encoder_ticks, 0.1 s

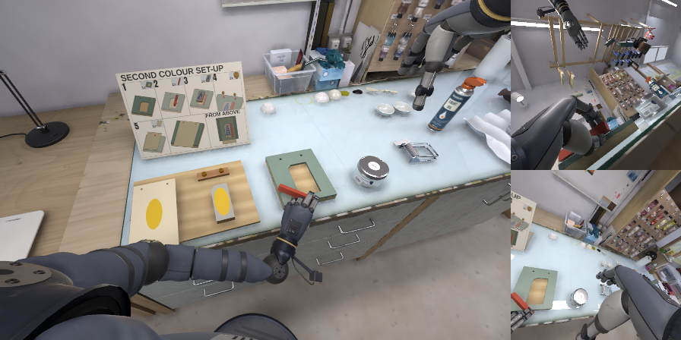R joints 107 41 -73 105 -104 97 -119, 537 -151 422, 0 0 -100, 100 0 0, 96, tips 15 -12 123, 21 106 124, 4 106 125, -13 107 122, -28 104 102. L joints 24 15 -83 83 -90 -68 116, 505 -54 43, 91 -22 -34, -33 9 -94, 15, tips 15 -32 125, 23 -62 125, 7 -62 125, -10 -43 56, -22 -42 51. Torso joints 832. Base. Camera 124 20 619, 61 16 -77, 26 -97 0
3261,2514,1213,3246,864,3148,698,96,15,-12,123,21,106,124,4,106,125,-13,107,122,-28,104,102,2327,2218,1103,2991,1030,1274,3372,15,15,-32,125,23,-62,125,7,-62,125,-10,-43,56,-22,-42,51,832,0,0,2048

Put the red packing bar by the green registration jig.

3261,2514,1213,3246,864,3148,698,96,15,-12,123,21,106,124,4,106,125,-13,107,122,-28,104,102,2327,2218,1104,2991,1030,1274,3372,20,15,-30,125,23,-65,125,7,-65,125,-11,-43,55,-21,-42,51,832,0,0,2048
